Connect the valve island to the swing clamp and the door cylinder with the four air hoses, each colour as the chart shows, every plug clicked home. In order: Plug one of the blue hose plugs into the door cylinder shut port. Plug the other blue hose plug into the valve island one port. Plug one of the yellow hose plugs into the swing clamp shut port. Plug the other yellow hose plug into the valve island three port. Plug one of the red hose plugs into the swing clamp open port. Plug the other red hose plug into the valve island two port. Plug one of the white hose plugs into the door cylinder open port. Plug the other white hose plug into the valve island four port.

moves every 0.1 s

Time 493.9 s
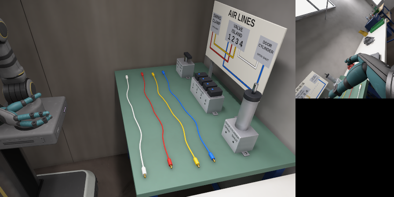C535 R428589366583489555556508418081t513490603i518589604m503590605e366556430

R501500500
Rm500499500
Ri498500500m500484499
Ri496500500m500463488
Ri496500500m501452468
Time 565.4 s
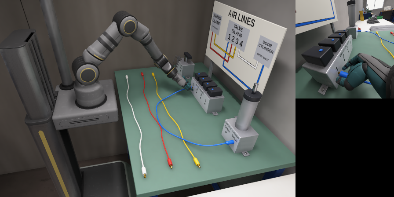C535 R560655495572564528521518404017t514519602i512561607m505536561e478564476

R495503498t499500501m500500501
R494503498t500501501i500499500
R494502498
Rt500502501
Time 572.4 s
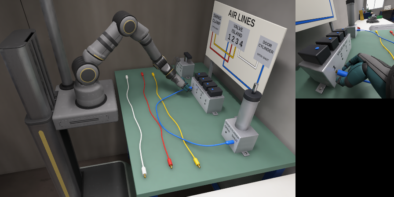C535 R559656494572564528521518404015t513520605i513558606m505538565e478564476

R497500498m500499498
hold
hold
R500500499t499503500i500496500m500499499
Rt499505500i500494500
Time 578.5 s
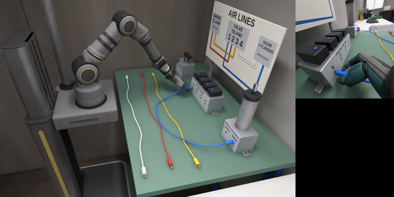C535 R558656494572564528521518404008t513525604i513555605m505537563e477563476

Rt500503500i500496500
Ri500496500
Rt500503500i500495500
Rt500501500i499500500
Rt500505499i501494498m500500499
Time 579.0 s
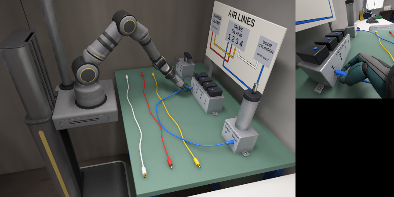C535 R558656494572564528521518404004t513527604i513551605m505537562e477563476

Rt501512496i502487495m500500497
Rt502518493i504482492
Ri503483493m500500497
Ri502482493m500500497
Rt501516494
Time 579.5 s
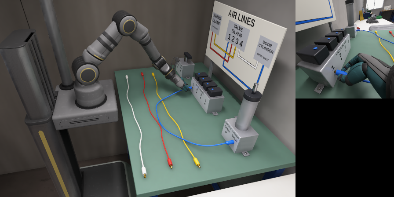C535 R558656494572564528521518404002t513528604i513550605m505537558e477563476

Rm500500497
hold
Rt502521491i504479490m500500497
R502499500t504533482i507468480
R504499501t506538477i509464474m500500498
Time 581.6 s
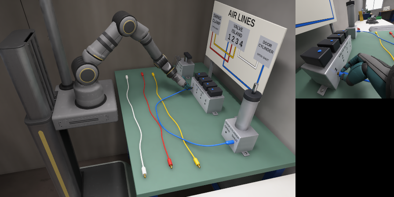C535 R560654494572564527520518404000t508532602i514549605m506538553e478564476

R498505501t506515494i503481492
Rt501506498i501494498
Rt499501499i500501500
Rt499500499i500502500
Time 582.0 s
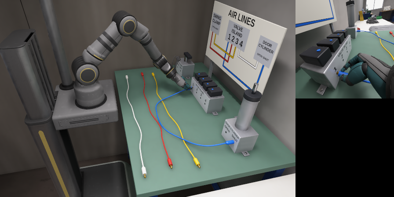C535 R560655495572563527521518404001t508531603i514551605m506538553e477564476

Rt499500499i499502500
Rt499499499i500502499
Rt499494500i499505500m500500501
Rt502491502i499506500m500499504
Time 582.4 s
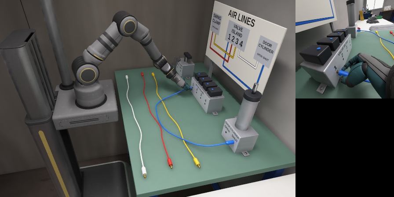C535 R560655495572564528521518404006t508528602i514556605m506538553e478564476

Rt504491502i499506500m500498506
Rt504495502i499502500m500499506
Ri500499500m500500505
R499500498m500500504
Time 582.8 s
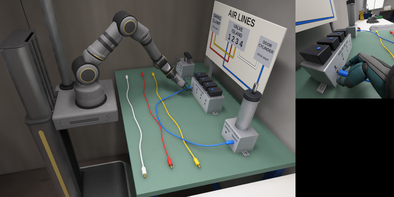C535 R560656495572564528521518404014t512521604i513559605m506537560e478564476

R497500497t501500500m500500502
R496500497m500500501
R496501497
Rm500500501
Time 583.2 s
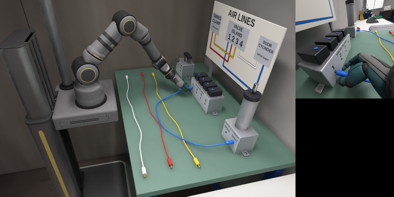C535 R558656494572564528521518404013t512521604i513558605m506536562e477563476

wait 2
Rt501502500i500498500
Rt501504500i500496500
Rt500504500i500496500
Rt500504500i500496500
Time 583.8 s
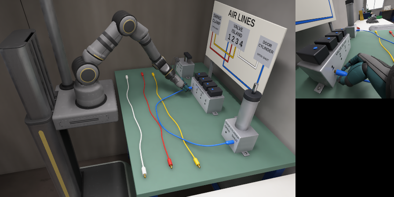C535 R558656494572564528521518404008t513524604i513554605m506536562e477563476

Rt500504500i500495500
hold
Rt500504500i500495500
Rt500502499i501497499
Rt501509497i502490496m500500498
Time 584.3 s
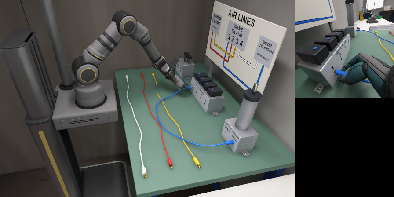C535 R558656494572564528521518404004t513527605i513551606m506536563e477563476

Rt501516494i503484493m500500497
Rt502518493i503482492
Ri503483493m500500497
Rm500500497
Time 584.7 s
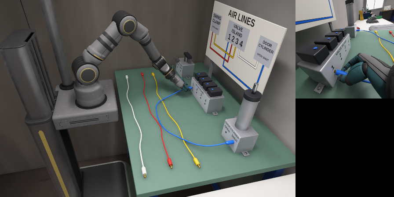C535 R558656494572564528521518404002t513528604i514550605m506536560e477563476

Rt501511496i502488496
R500499500t500506499i499493498m500500497
hold
Rm500500497
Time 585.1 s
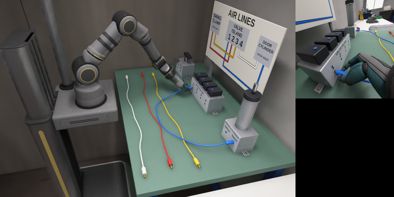C535 R558656494572564528521518404003t513528604i514551605m506537556e477563476

Rt501507498
Rt501509497i501491497
R502499500t502515494i503485494m500501499
R504499500t502518493i503481492
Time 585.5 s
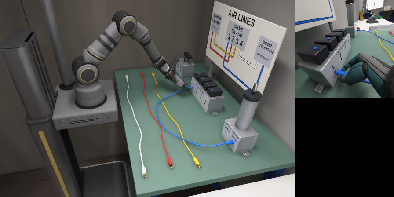C535 R558656494572564528521518404003t513529604i513550605m506537554e477563476

R505498501t502518493m500501499
R507498502t503523490i505476489
R508498502t504526488i506473486
R508498502t506530485i507469483
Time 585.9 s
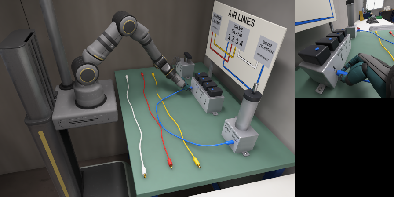C535 R559655494572564527521518404002t511530603i513550605m506538553e478564476

R508498502t507533482i508466479
R509498503t508535478i509463475
R509499503t508537476i509462473
R509499504t509536477
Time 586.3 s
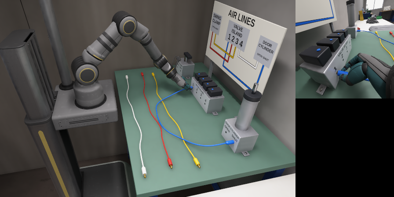C535 R560655494572564527521518404000t509531603i513551605m506538553e478564476

hold
R508500504
hold
R507501504
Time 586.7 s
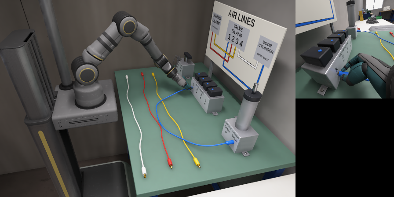C535 R560654495572564527520518404000t506532602i513550605m506538553e478564476

hold
R506502504
hold
Rt512533480i508464476m500500499
R503503502t511527485i506469482
R499504501t511524489i506472486
R498504501t511521491i505475488
R498503501t508517494i503480492
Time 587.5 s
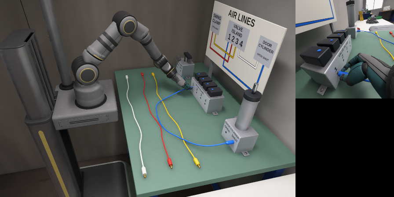C535 R560655495572564527520518404000t508531603i513550605m506538552e478564476

Rt502508498i502492498
R500502501t498501499i500501500
Rt498500499i499501500
Rt498499499i499501499
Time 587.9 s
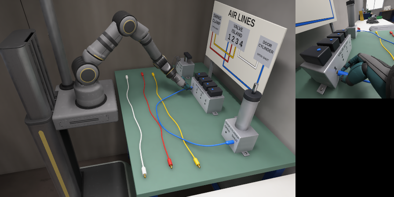C535 R560655495572564527521518404003t508529603i514552606m506538552e477564476

Rt499499499i500501499
Rt500495500i500504500m500500501
Rt503492501i500506500m500499505
Rt504493502i499506500
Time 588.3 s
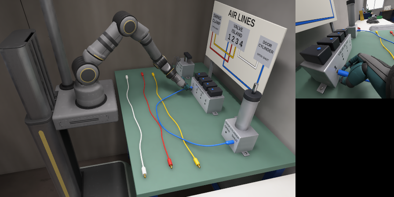C535 R560655495572564528521518404009t508525603i514556605m506537554e478564476

Rt504496501i499502500m500500505
Ri499499500m499500505
R499500498t502500500m499500505
R498501498m500499503
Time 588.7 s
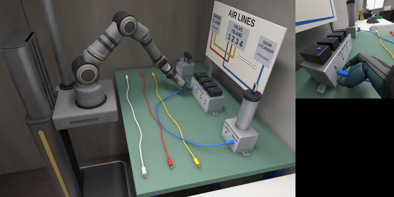C535 R559655495572564528521518404013t512522604i513558605m505537560e478564476

R497501498m500500502
R497501498
hold
hold
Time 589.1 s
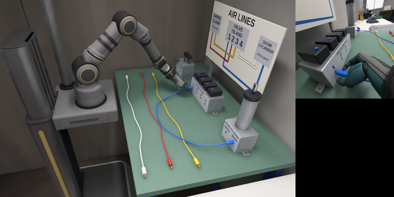C535 R558656494572564528521518404013t512521604i513558605m505536562e477564476

hold
Rt500504500i500495500
hold
Ri500495500
Rt500503500i500495500
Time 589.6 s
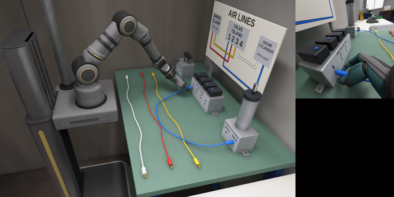C535 R558656494572564528521518404008t512525604i513554605m505536562e477564476

Ri500495500
Rt500503501i500495500
Ri500500499
Rt501502499i501495498
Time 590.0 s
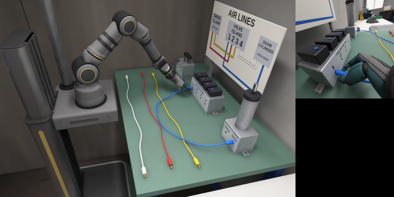C535 R558656494572564528521518404005t512526605i513551606m505537562e477564476

Rt501509497i502488496m500500498
Rt502515494i503482493m500500497
Rt502517494i504481493
Rt501518494m500500497
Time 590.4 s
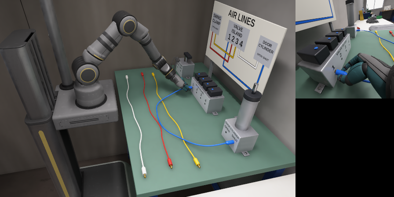C535 R558656494572564528521518404003t513528604i515550605m505537560e477564476

Rt501517494
Rt503516494i493482492m500500497
R500500501t506516494
hold
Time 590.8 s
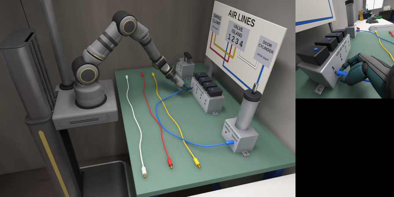C535 R559655494572564527521518404002t510528604i515549605m505537557e477564476

Rt508517493i502483492m500500498
hold
hold
Ri501483493m500500498
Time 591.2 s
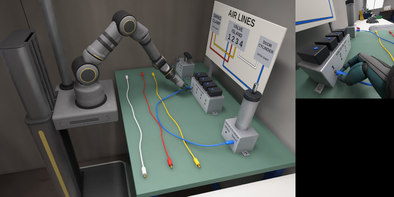C535 R558656494572564528521518404002t513529604i516549605m505537555e477564476

R501498500
R501497499t504513495i500485494m500501498
R501497498t502510496i501487495
R502499500t499506498i501491496
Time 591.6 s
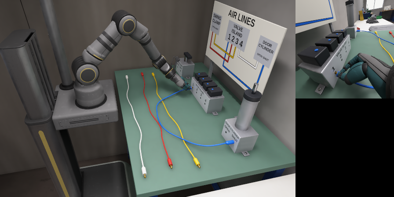C535 R558655494572564528521518404000t517533602i514545604m505537553e477563476

R503500501t496501500i501495498m500500501
R504500501t496499500i500498499m500500503
R505500502m500499504
R505501502
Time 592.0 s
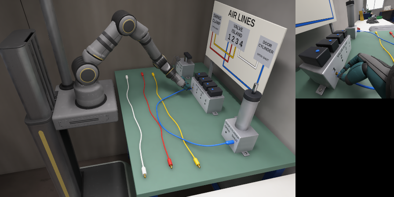C535 R559654494572564528521518404000t514532602i514545604m505537555e477563476

Rm500500503
Rm500500502
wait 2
R501501501i500498499
R501500501i500499500
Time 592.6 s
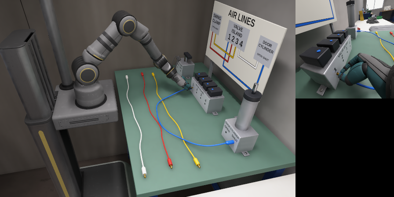C535 R560654494572564528521518404000t513532602i514546604m505537558e477563476

Rt500499500i500501500
R500501501t500498500i500502500
R497502500t500497500i500502500
R492504499t500496500i500503500
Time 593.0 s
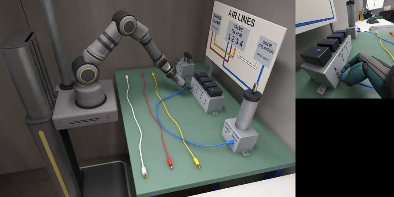C535 R559654495572564528521518404000t513530602i514548604m505537558e477563476

R487505497i499505500
R484506497
R485505497i499503500
R487504497
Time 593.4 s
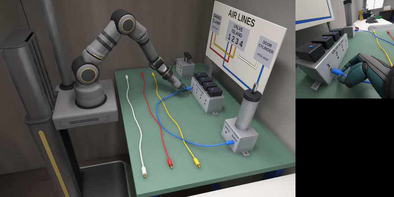C535 R554656494572564528521518404005t513527602i513553604m505537558e476562476

hold
Rt500497501i500503500m500500502
Rt500496502i500503501
Rt500495502i500503501
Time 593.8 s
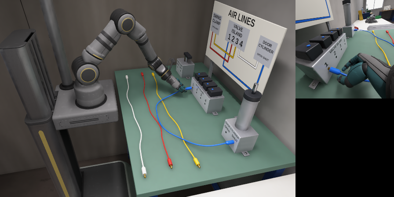C535 R553657493572564528521518404010t513524604i513556605m505537560e475562476

R500500499i500502501m500500502
Rt500501501i500499500m500500503
Rt500505500i500495500
hold
Rt499505500i500495500
Rt499504500i500495500
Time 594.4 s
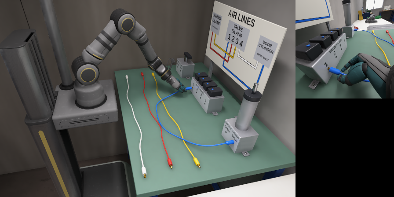C535 R552657493572564528521518404005t513527604i513552605m505537563e475562476

Ri501495500
Rt500504500i501495500
Rt500504500i501494500
Rt500504500i500497500
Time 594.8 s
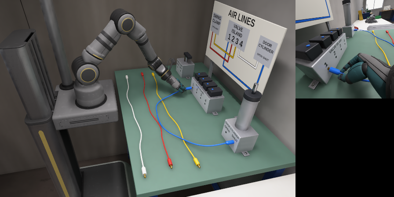C535 R552657493572564528521518404000t513531605i514547606m505537563e475562476

Rt500505500i500500499
R501500500t500506500
Rt500506500i500500499
Rt500506500
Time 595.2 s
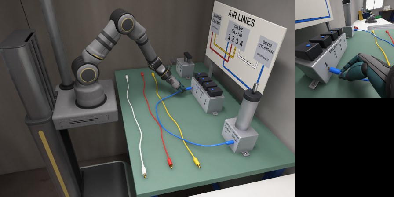C535 R552657493572564528521518404000t512534605i513550606m505537563e475562476

Rt501505498i501494498m500500499
Rt502510496i502489497m500500497
Rt502512495i502486496
Rt501511497i501489497m500500497
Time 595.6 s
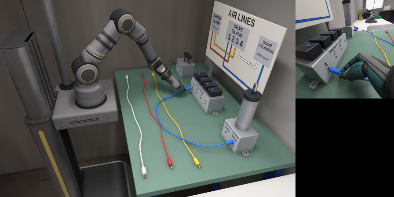C535 R552657493572564528521518404000t512534605i514548606m505537560e475562476

Rm500500497
hold
Rm500500498
Ri502490497
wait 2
R502498500
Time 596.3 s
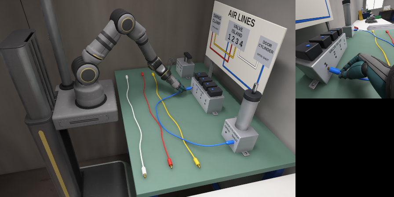C535 R552657493572564528521518404000t512534606i514548606m505537557e475562476

R502497500m500500501
R503496500
R503496500
R504496501m500500501
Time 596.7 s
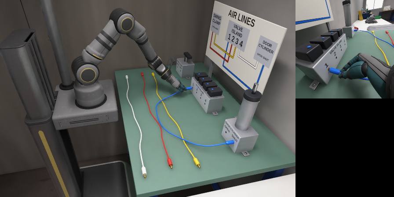C535 R553656493572564528521518404000t512534606i514549606m505537558e475561476

R505497501
R506498501
R506499501
hold
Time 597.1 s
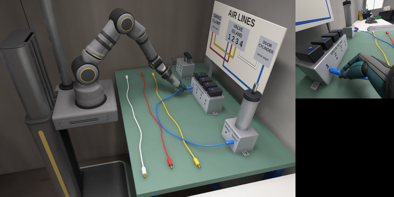C535 R553655493572564527521518404000t512535606i513549606m505537559e475561476

hold
R506499502
R508499503
R509498504
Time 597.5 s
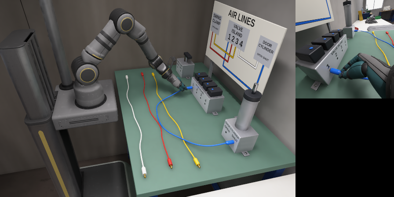C535 R553655494572564527521518404000t511535606i513549606m505537559e475561476

R510499503
R510499503
R510500503
hold
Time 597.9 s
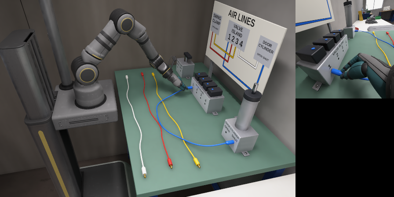C535 R554655494572564527521518404000t507536605i513549606m505537559e475562476

hold
hold
R508501502501500496500
R508501502502500492500
R508502502502499489500m500500501
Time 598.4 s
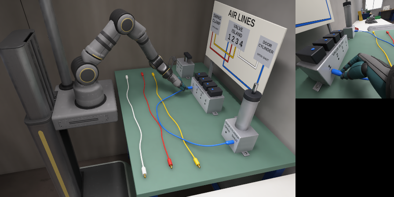C535 R555655494574562527521518404000t506536605i513549606m505537559e476562476

R508502502502499488500
R509501503
hold
R510500503
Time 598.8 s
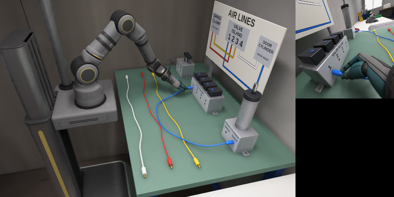C535 R555655494579554528523517404000t505536604i513549606m505537559e476563478

R510500503
hold
R508501502501500499500
hold
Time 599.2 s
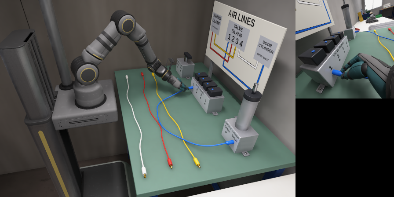C535 R555655494580554528523517404000t506537604i513549606m505537559e476564478

hold
R504501502
R502501501t507508498
R499501500t507502499i500494498m500500501
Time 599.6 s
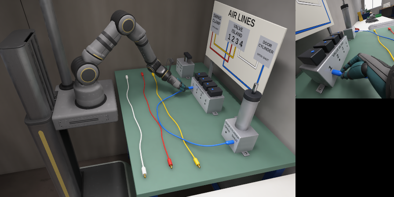C535 R555655494580553529523518404000t506536605i514549607m505537559e476563478

R497500499t507491500i500503499m500500502
Rt506484500i499510499m500500503
Rt505483499i500512499m500500502
Rt501488500i499510500
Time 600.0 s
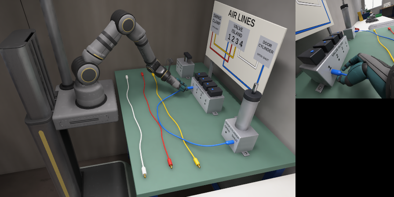C535 R554655494580553529523518404013t513522604i513558605m505537562e475563478

R500500499i499504500
hold
R499499499
R495493499
R489486499500499500500
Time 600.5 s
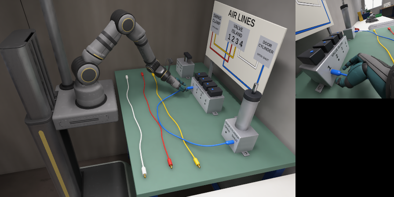C535 R554654494580553529523518404018t513518605i512560605m505537562e475562478

R483480501499495500500
R478478505499491499500
R475480510498485499500
R474483514497482499500
